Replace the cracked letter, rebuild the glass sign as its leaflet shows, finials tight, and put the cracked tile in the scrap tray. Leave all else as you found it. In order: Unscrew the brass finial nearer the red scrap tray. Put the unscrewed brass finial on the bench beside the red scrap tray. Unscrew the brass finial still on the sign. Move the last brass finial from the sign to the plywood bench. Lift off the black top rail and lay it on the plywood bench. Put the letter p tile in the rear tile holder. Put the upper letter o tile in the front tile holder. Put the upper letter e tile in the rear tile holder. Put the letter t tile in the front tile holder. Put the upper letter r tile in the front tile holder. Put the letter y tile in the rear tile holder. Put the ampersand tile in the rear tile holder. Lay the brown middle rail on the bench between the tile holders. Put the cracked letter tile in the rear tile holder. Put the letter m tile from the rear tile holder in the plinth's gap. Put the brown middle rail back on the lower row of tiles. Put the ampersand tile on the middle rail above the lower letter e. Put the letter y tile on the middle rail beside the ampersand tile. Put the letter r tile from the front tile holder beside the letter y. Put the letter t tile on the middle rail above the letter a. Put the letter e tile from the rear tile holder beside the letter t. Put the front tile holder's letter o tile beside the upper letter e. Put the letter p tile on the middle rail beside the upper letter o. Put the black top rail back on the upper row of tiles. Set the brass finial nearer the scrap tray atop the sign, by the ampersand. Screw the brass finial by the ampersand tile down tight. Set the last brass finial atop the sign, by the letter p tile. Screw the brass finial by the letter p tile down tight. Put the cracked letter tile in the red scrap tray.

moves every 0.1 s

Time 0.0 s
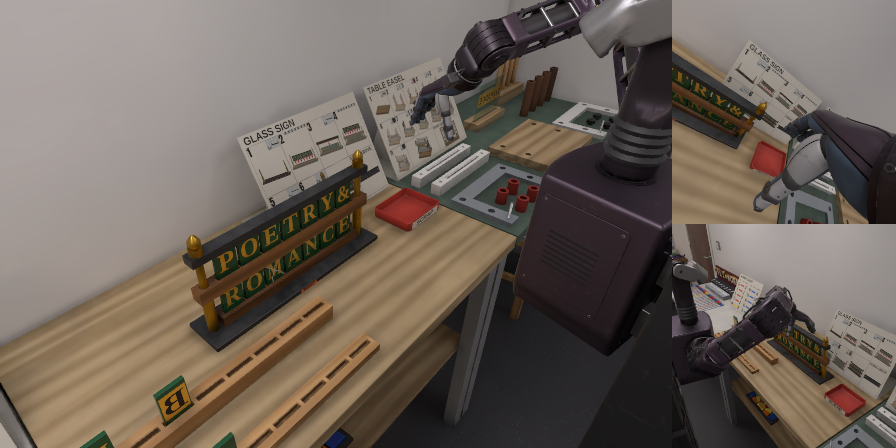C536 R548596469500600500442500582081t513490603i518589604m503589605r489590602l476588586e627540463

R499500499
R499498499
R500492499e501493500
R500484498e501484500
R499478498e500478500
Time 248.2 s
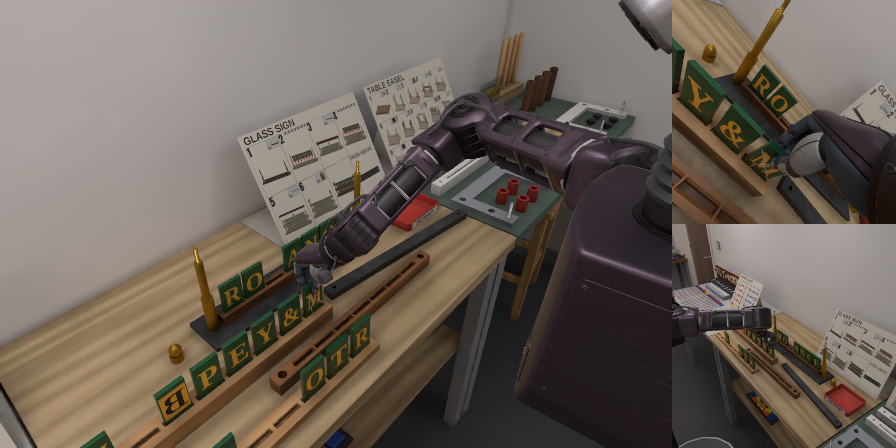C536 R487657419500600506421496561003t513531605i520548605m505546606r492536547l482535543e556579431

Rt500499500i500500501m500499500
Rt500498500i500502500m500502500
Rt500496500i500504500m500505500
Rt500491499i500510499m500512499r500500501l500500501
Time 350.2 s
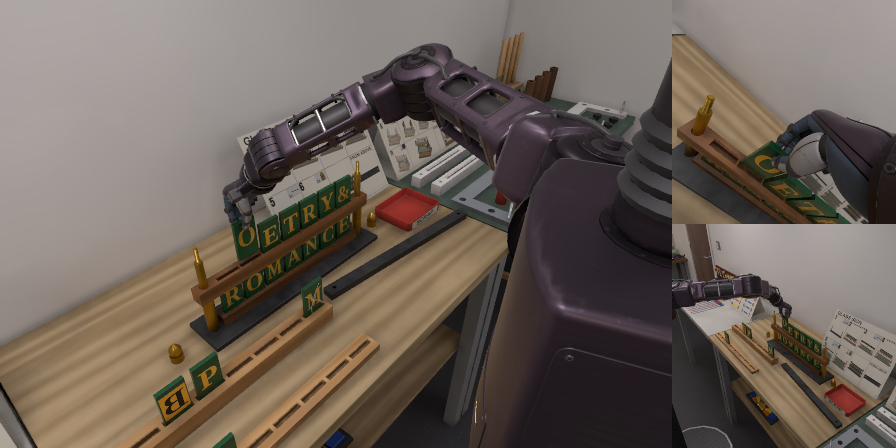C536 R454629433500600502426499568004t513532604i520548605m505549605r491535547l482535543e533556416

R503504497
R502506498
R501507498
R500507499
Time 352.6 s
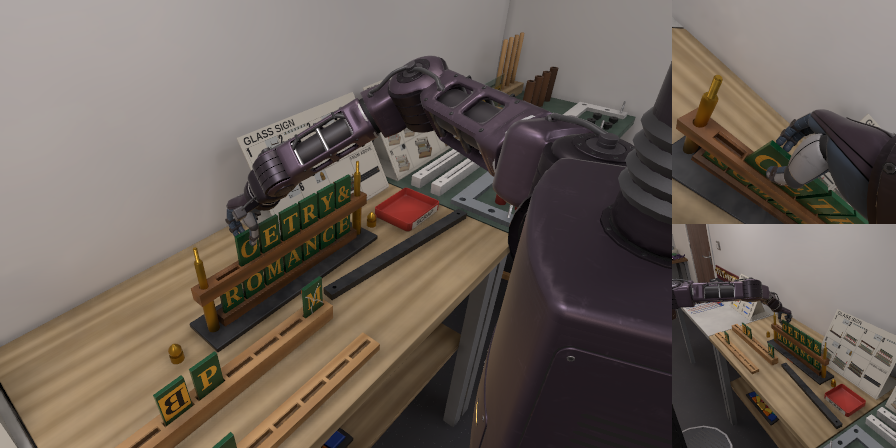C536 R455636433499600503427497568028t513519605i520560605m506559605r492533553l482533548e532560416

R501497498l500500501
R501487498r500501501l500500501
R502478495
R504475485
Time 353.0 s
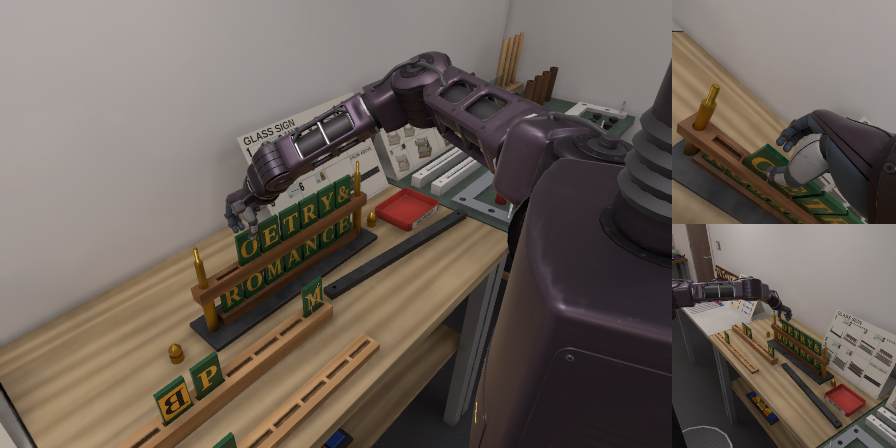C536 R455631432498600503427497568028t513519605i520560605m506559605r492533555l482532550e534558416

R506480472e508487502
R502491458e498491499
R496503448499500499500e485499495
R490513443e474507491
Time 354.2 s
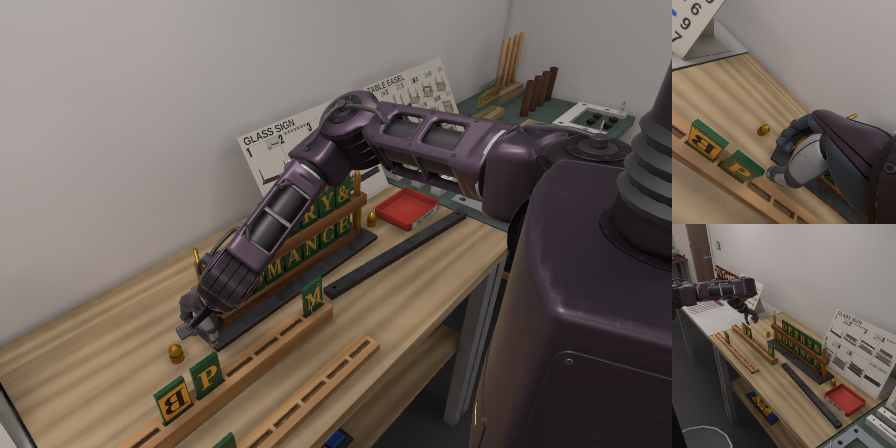C536 R445647378500600501426500568028t513519605i520560605m506559605r492534555l482532550e507568400

R497511482
R499505491
R500501496
hold
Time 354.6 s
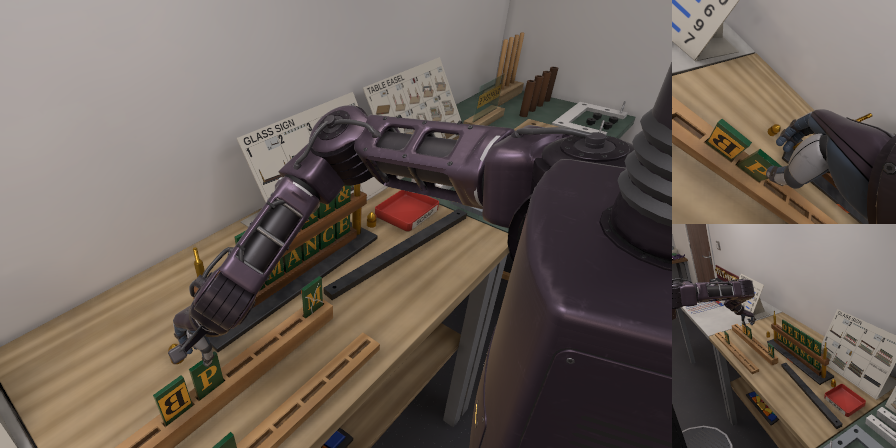C536 R444650373500600500426500568028t513519605i520560605m506559605r492534555l482532550e504571397

hold
R501505499t500506500i500496500m500495500
R501511500499500499500
R501516500i500496500m500495500
R501516499t500505500i500496500m500495500
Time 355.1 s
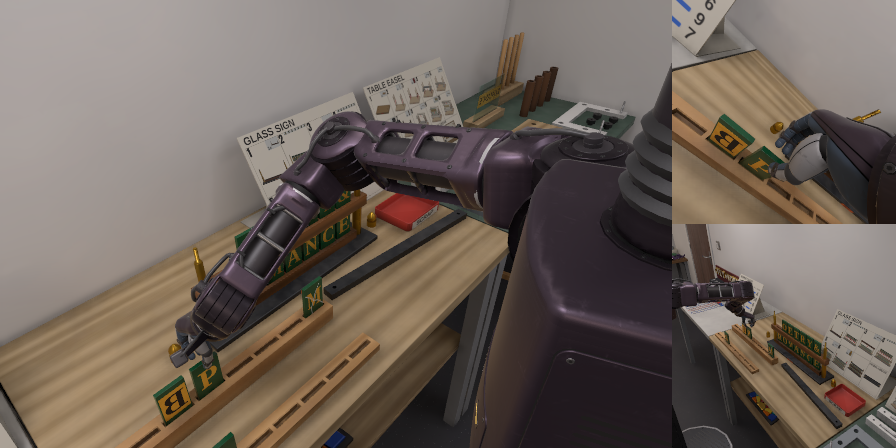C536 R444654373501600499426501568019t513524605i520556605m505555605r492534555l482532550e504574396

R501511499t500505500i500496500m500495500
Ri500496500m500495500
Rt500505500i500496500m500495500
Rt500505500i500496500m500495500
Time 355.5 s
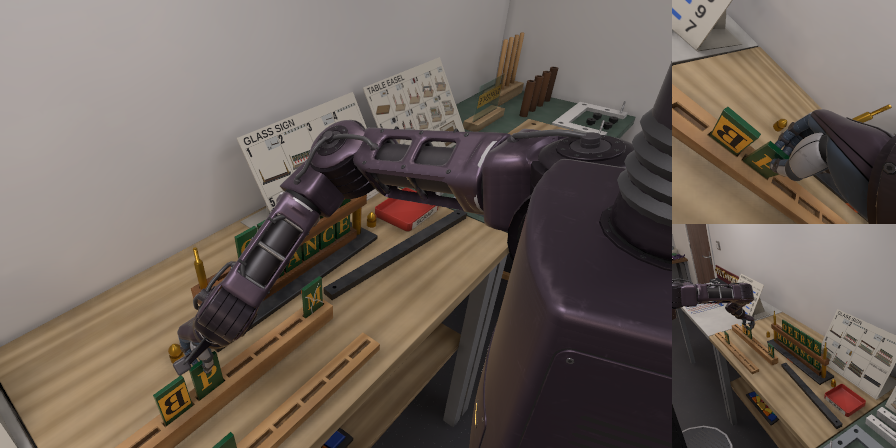C536 R444657373501600499426501568008t513529605i520551605m506549605r492534555l482532550e504576395

R500500499t500505500i500496500m500495500
Rt500500499i500495500m500500499
Rt500500499i500495500
Rt500504499i500499500m500498499
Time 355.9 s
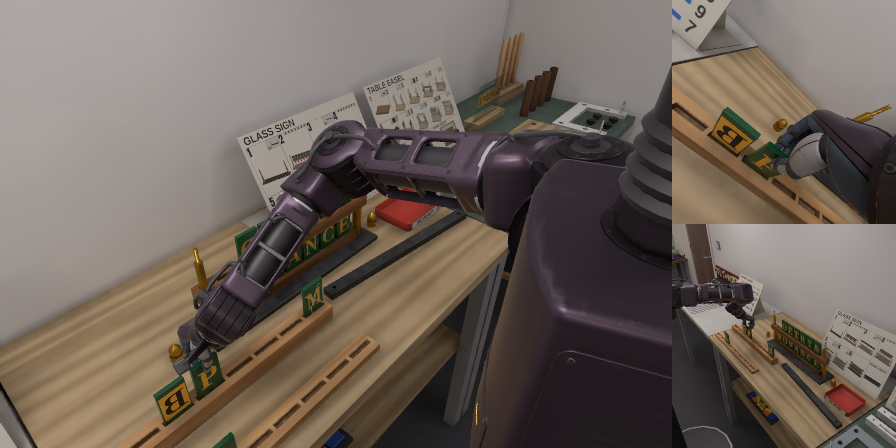C536 R444657373501600499426501568006t513529605i520547606m506548605r492534555l482532550e504576395

Rt501510498i500499499m499495499
Rt501515496i499497498m499493498r499500498l500500498
Ri499496498l501500498
R501496499i499495498m500493497r500500497
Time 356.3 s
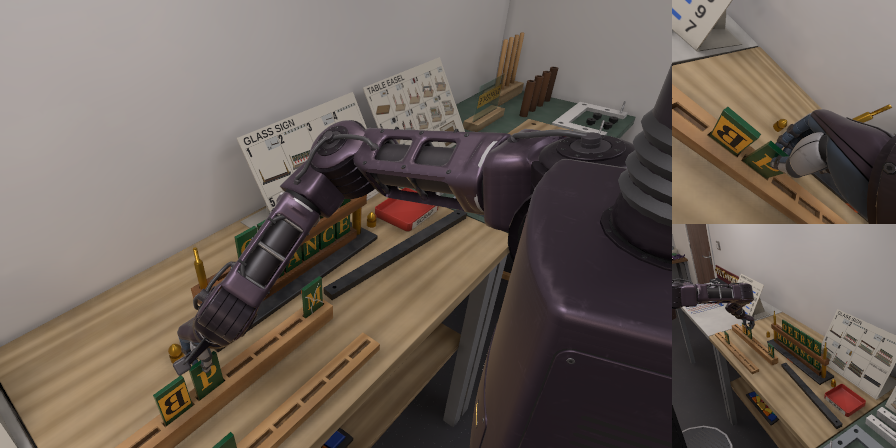C536 R444657373501600499426501568004t513531605i520548605m505547606r492534554l482532548e504576395

R501488499l501501498
R501481501r500500498e501486505
R502479505
R505476514r500500498l500500498
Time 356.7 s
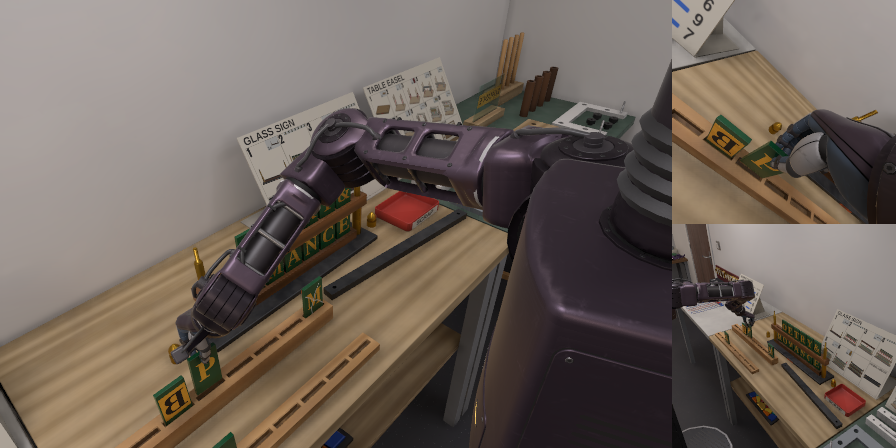C536 R444651375501600499426501568004t513531605i520548605m506547606r492534552l483533546e505571397

R509471525
R513468534
R514467540m499492496r500500498l500500498e529474524
R513469544e531475522
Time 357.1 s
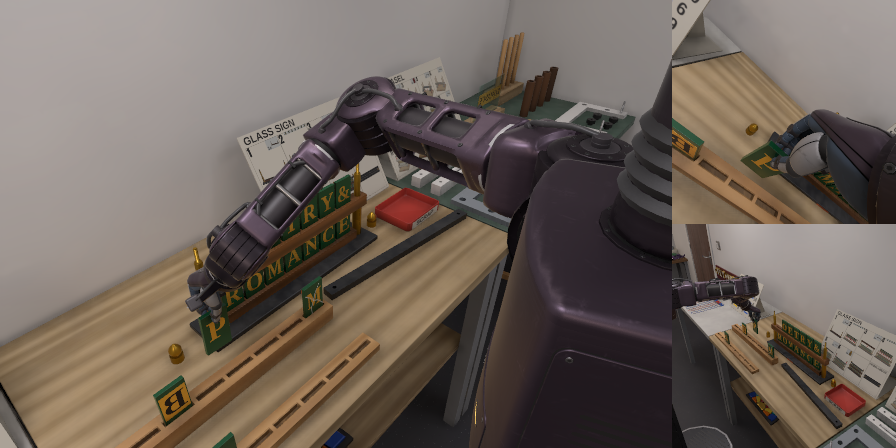C536 R448639388501600499426501568004t513531605i520548605m506547606r492534550l482533545e515562407

R510471546
R505475549
R499480551r500501499l500501500
R493486548
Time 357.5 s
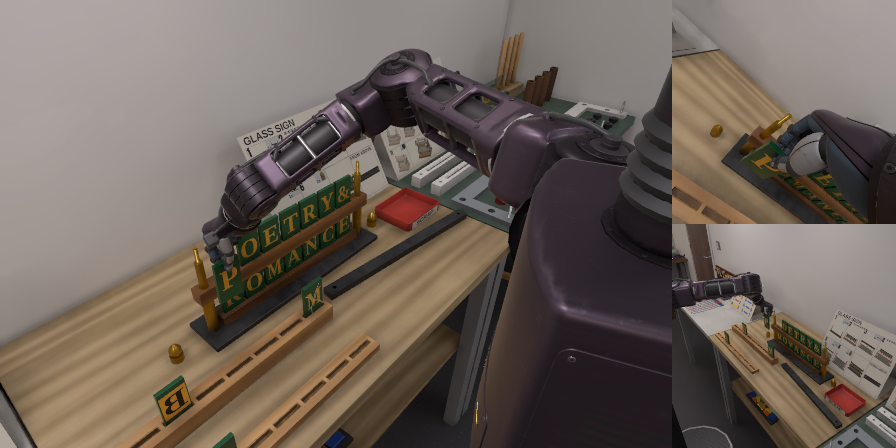C536 R450629408501600499426501568003t513531605i520548605m506547606r492534548l482533543e526556413

R489493540e500497500
R488498530e493498497
R489500519t501512496r499501499l500501499e491500496
R493500510e495504498
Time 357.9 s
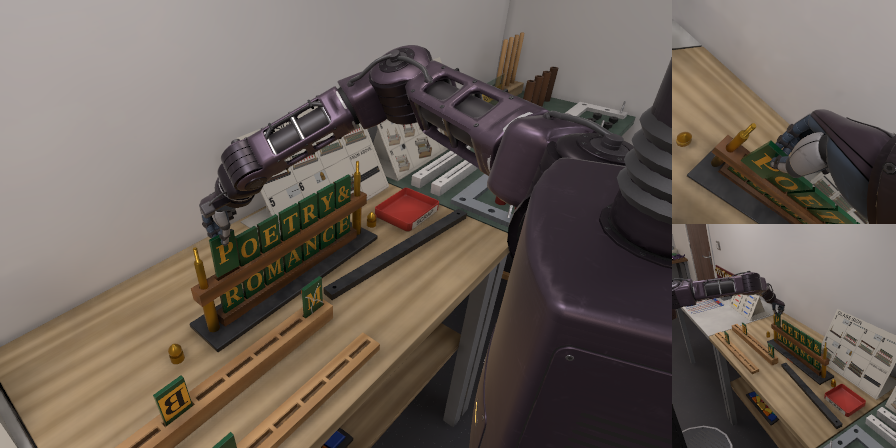C536 R446628422501600499426502568004t513531605i520548605m506547606r492535548l482534543e525555412

Re497502499
hold
hold
hold
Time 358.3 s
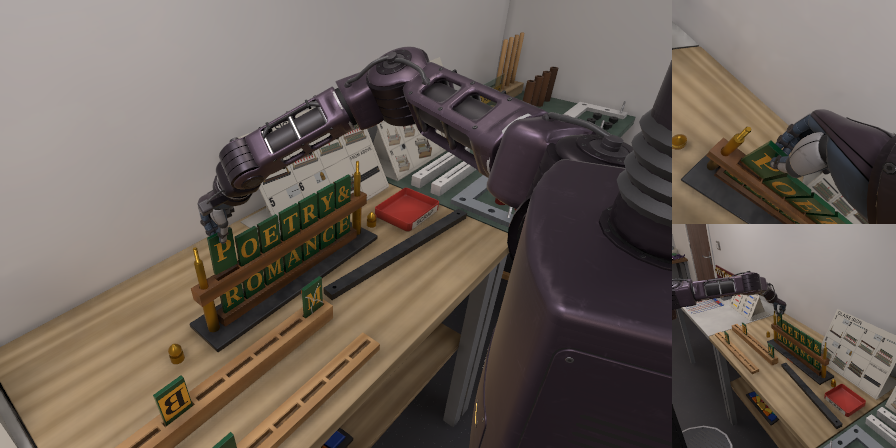C536 R445628423501600499426501568004t513531605i520548605m506547605r491535547l482535542e524556412

R500503499502498500500
R501506499502497499500
hold
R501501498501499500500
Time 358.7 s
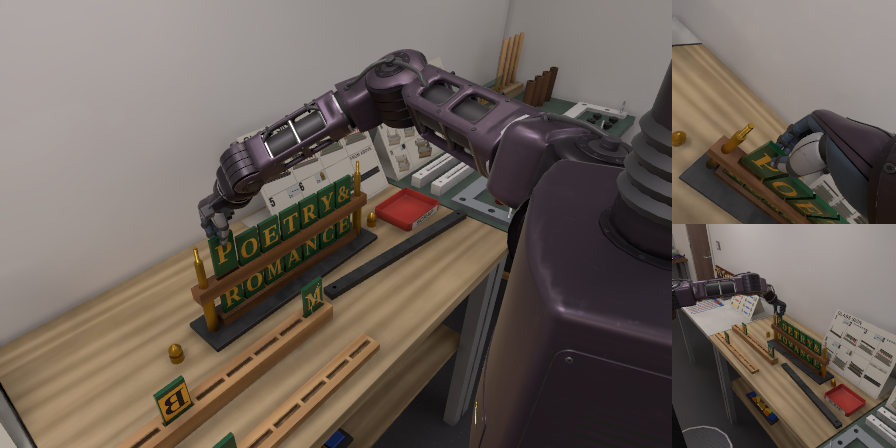C536 R445630423502600501425501566004t513531605i520548605m506547605r491535547l482535542e524557412

hold
hold
hold
R501500499
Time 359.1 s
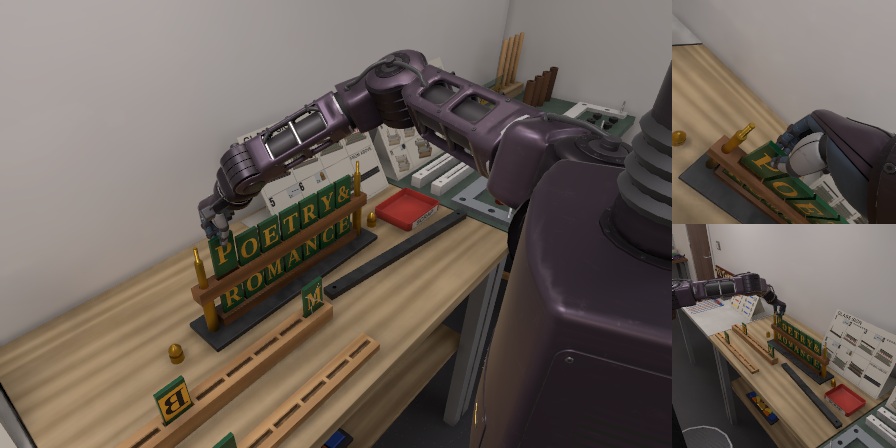C536 R445630423501600502424500565004t513531605i520548605m506547605r491535547l482535542e524557412

R501502499
R501504499499500500500
R501506498
R501507498
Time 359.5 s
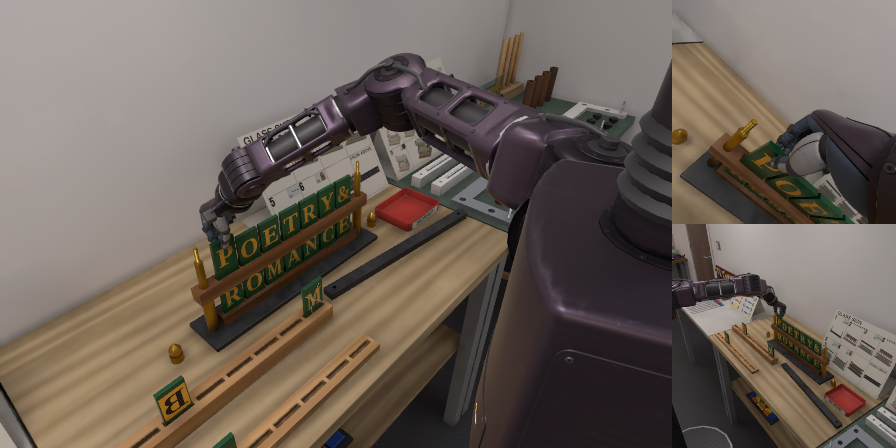C536 R445632423502600501424501565004t513531605i520548605m506547605r491535547l482535542e524558412

R500507498m499491495r500501500
R500507499
R500507499
hold
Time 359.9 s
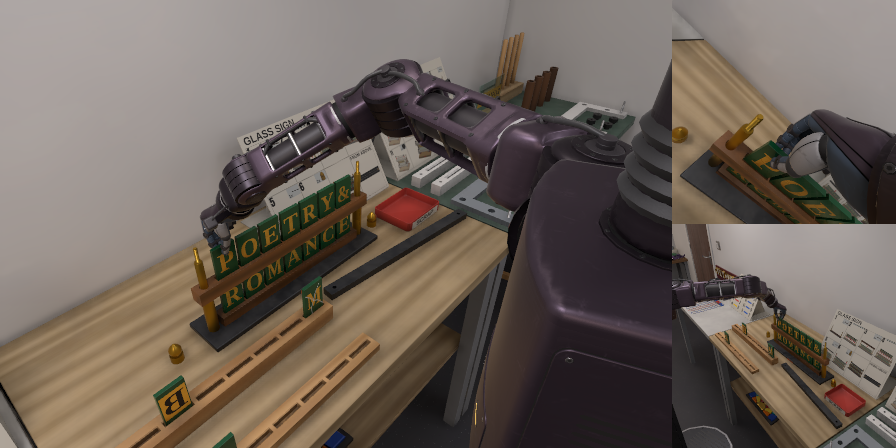C536 R445635423501600501424501565003t513531605i520547605m506546605r491536547l482535542e523560411

R501501498
hold
R501501499
hold
Rt500506498i499498499m499496498
Rt499500500i500499500m500499500
Rt500498500i500502500m500502500
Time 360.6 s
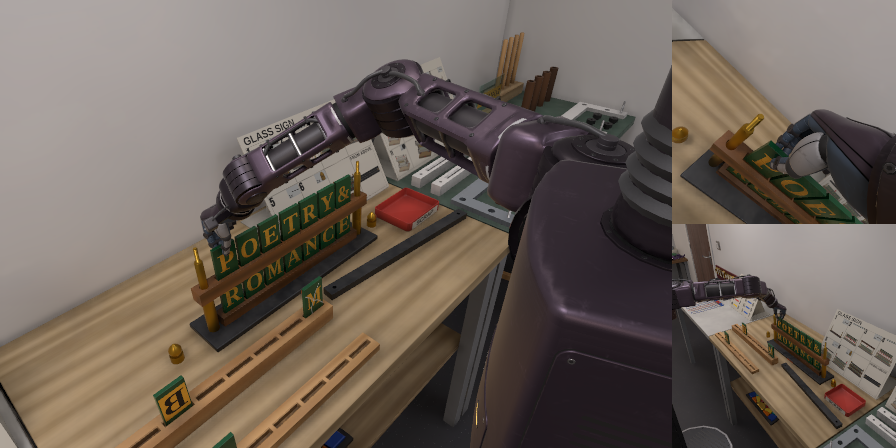C536 R445635423501600501424501565005t513529605i520548605m506547605r491536547l482535542e523560411

Rt500496500i500505500m501504500
Rt500490499i501511500m500511500r500500501l500500501
Rt500489499i500511500m500513500r500497503l500498504
Rt500492499i500507500m499509500r500498505l500499503
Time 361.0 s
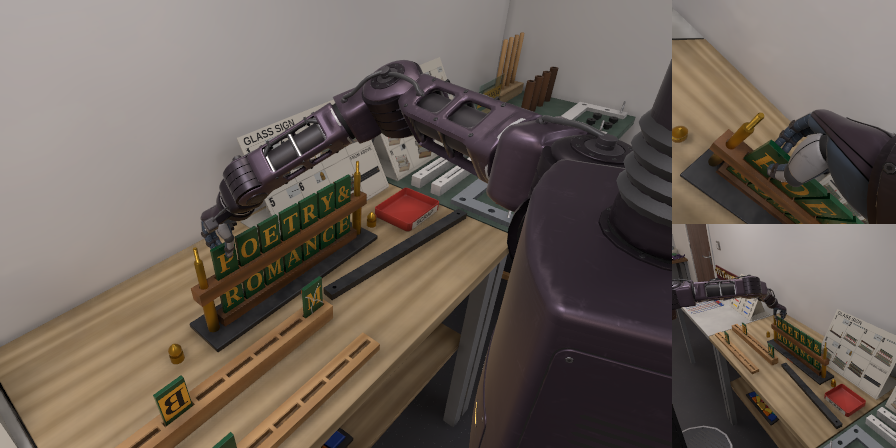C536 R445636423502600501424501565025t513520605i520558605m506558605r492534549l482534545e523560411

Rt500497500r500499503l501498505
Rm499500500r500500502
Rr500500502l501499503
hold
Rr500500502l500500501
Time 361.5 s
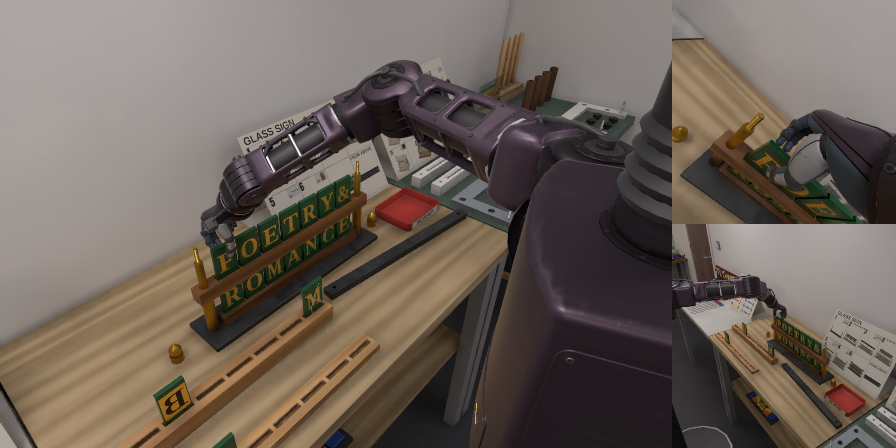C536 R445636423502600501424501565028t513519605i520559605m505560605r492534553l482533549e523560411

R501493498r500500502l500500501
R501483498
R500473499r500500502
R500467499r500500501
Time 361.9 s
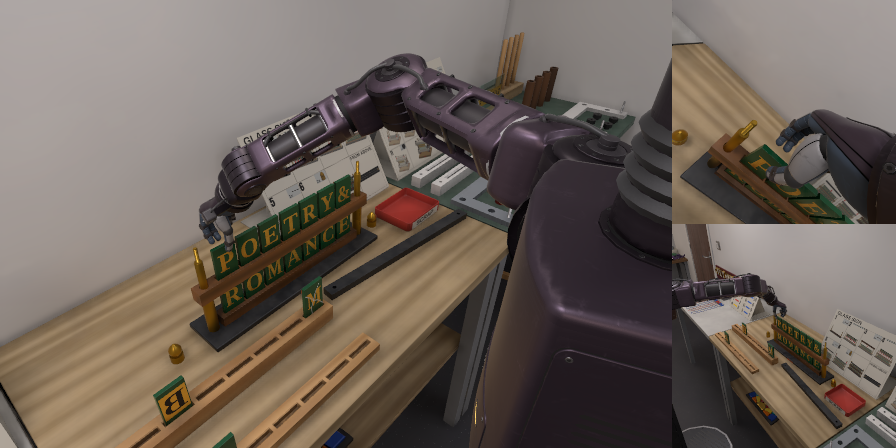C536 R445630423501600501424501565028t513519605i520559605m505559605r492534555l482533550e524557412

R501469499
R501477499
R500487498e502491500
R500494498
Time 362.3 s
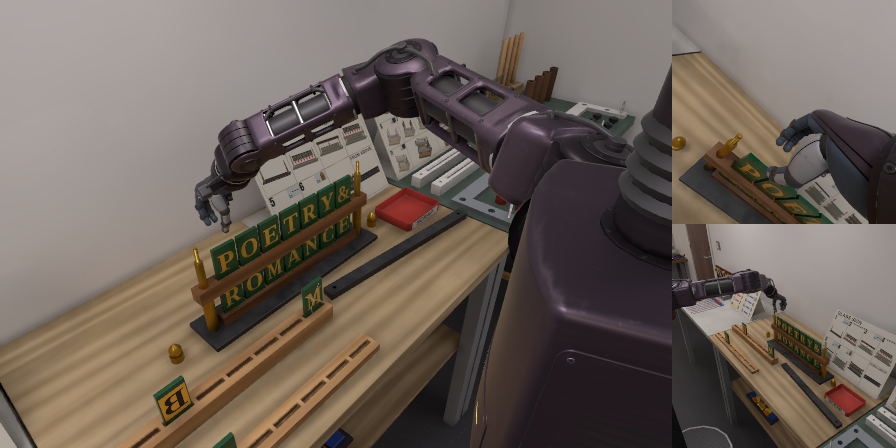C536 R445621423501600501424501565028t513519605i520559605m505559605r492534555l482533550e526553413

hold
hold
hold
B501496498
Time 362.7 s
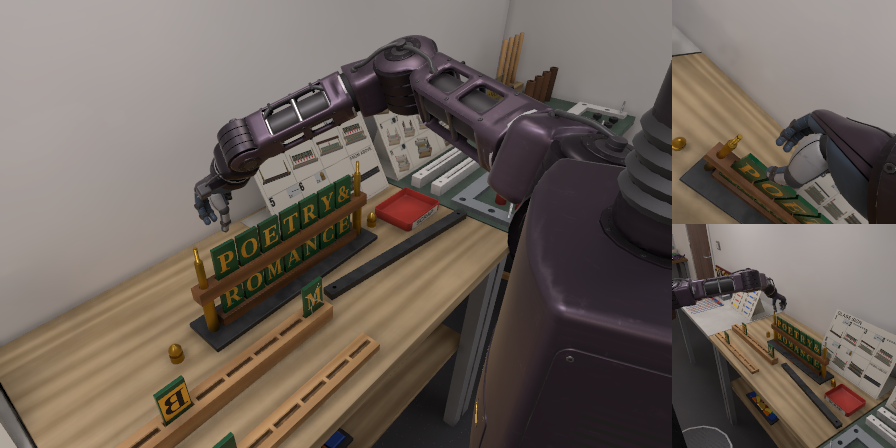C536 R445620423502600501424501565028t513519605i520559605m505559605r492534555l482533550e526552413

B501489495
B502481492
R502500502500500500500 B503473489
B505466486
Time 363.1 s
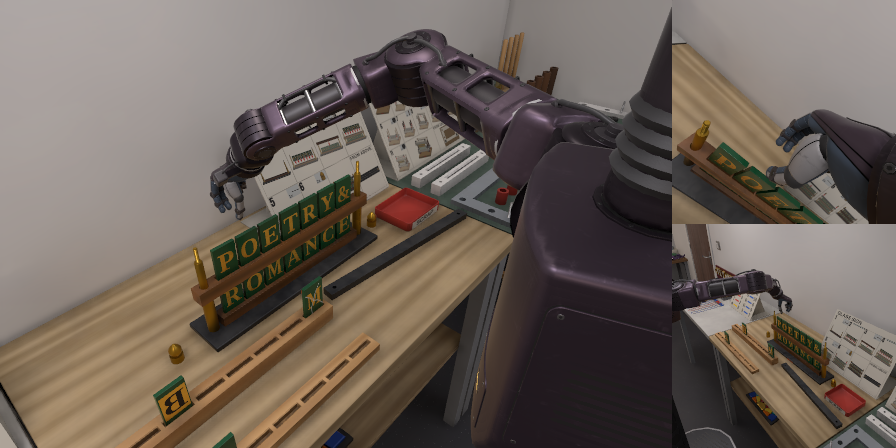C536 R451620435502600501426501567028t513519605i520559605m505559605r492534555l482533550e531552421

B505460483
B505455481
B506450479
R502499499 B507447477
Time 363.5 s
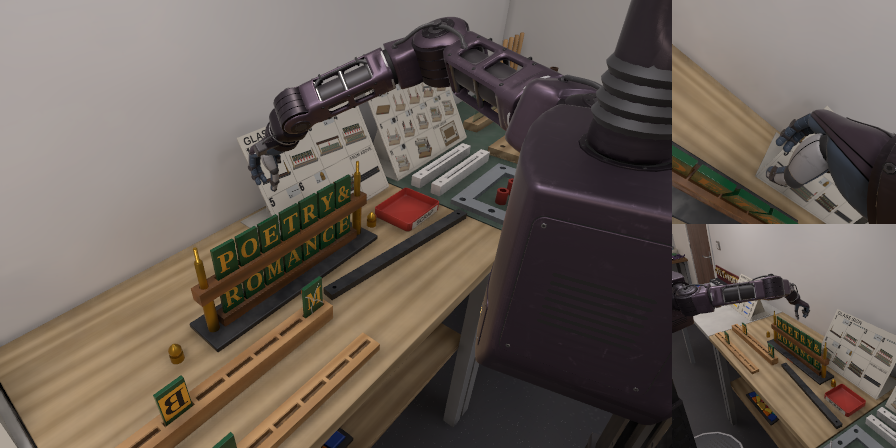C536 R466620462502600501430501572028t513519605i520559605m505559605r492534555l482533550e543552441

B506444476
B506442476
B507441475
B507443475
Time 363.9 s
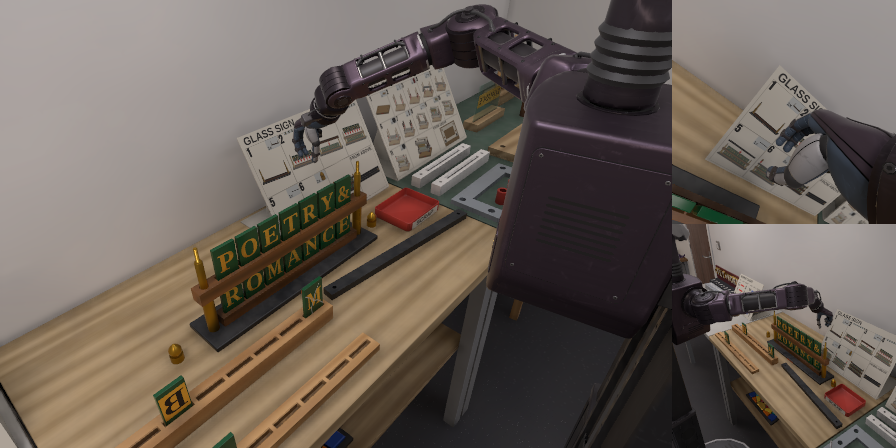C536 R486620493502600501436501577028t513519605i520559605m505559605r492534555l482533550e562552467

B506444476
B506448478
B506452480
B505457482
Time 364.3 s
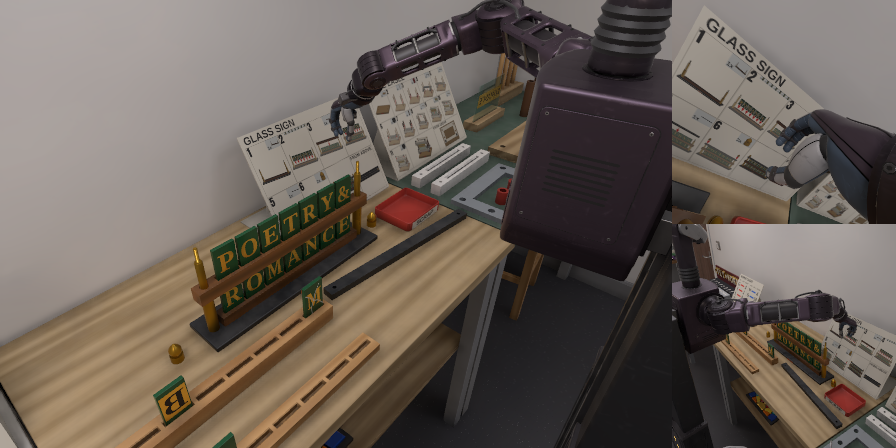C536 R506620520502600500441501581028t513519605i520559605m505559605r492534555l482533550e580552489

B504462484
B504468486
B504475489
B503482492
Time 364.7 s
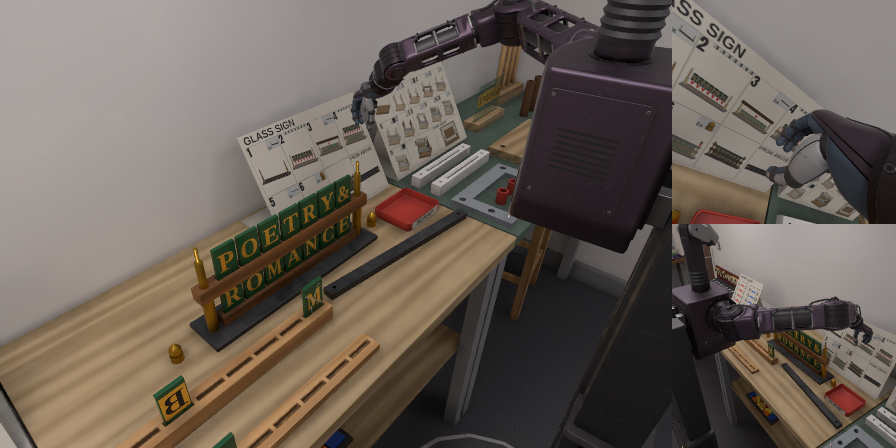C536 R518620534502600500445501583028t513519605i520559605m505559605r492534555l482533550e592552502

B501491496
hold
hold
hold
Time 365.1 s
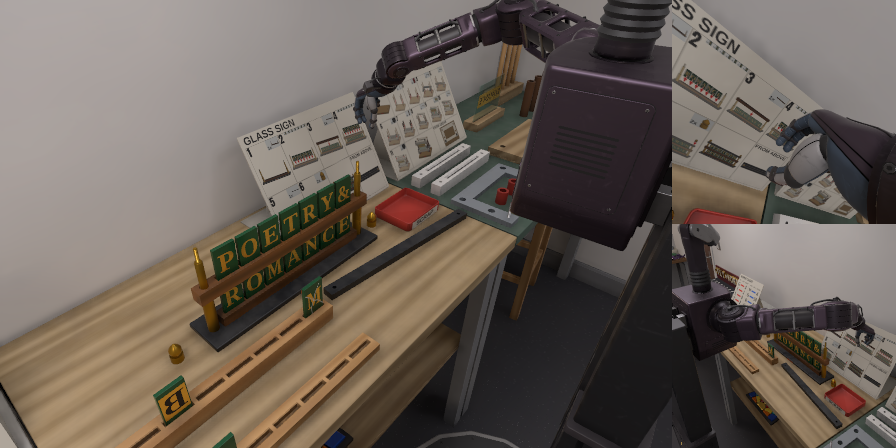C536 R519620535502600501445501583028t513519605i520559605m505559605r492534555l482533550e594552504

hold
hold
Ri500501501
Rt500494501i500508502m500504501r500499503l500500501
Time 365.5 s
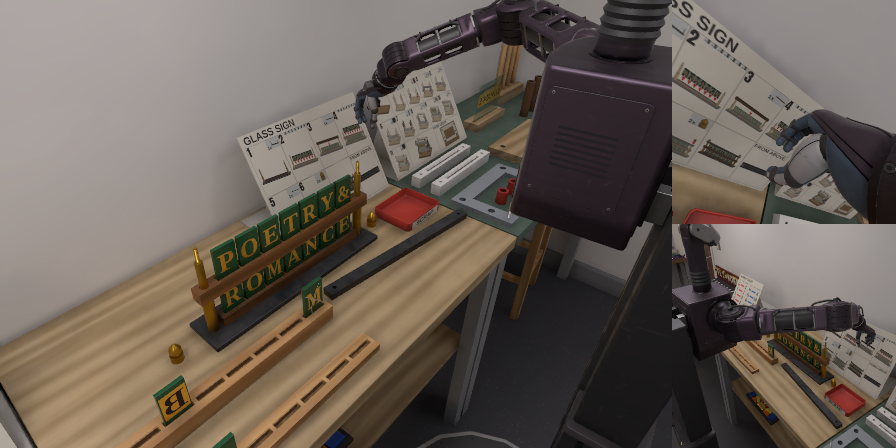C536 R519620536502600500445501583029t513519605i520560606m505560605r492534555l482533550e594552504

R499498497t500484501i499518502m500514502r500500518l501498509
Rt500476499i498522499m499523501r498520541l500506530
Rt500477498i498521497m498525499r497546543l495532540
Rt500484497r497556527l493551528
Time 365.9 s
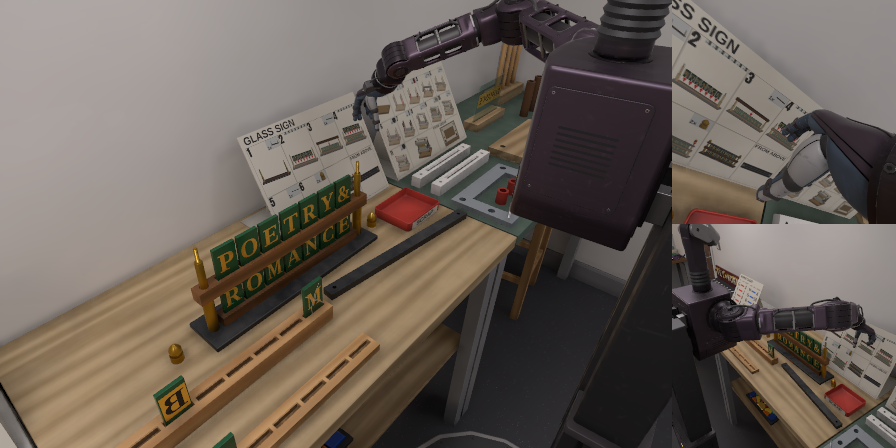C536 R519620535502600500445501583078t513494604i518585605m504584606r489561601l480548588e594552504

Rr500538507l494545508
Rr501518498l499524496
Rt500499500m500501500l500510495
hold
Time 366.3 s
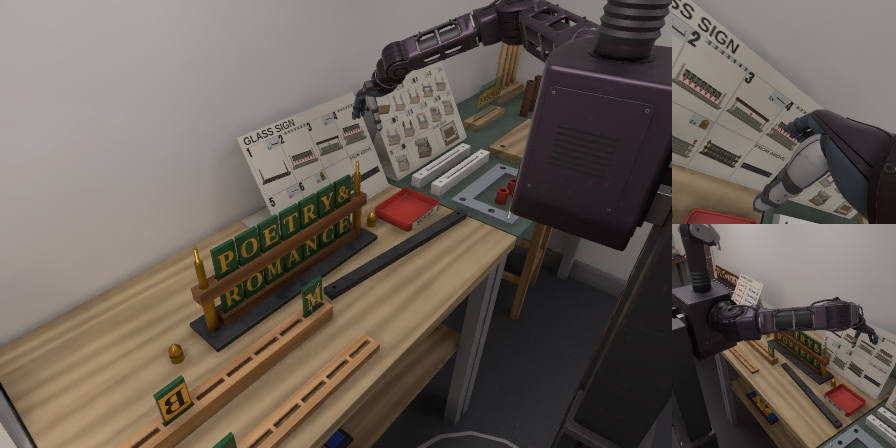C536 R519620535502600500445501583081t513489603i518589604m503589605r490589602l477582589e594552504

R501501496t500512502i500492501m500493500r500493500l500494502
R505507486500499501500t500517502i500486501m500488500r500487500l500488503
R509514474499498502500i500487501m500488500r500488500l500488503
R513524464498497503500t500510500i500489500m500488500r500488500l499496500
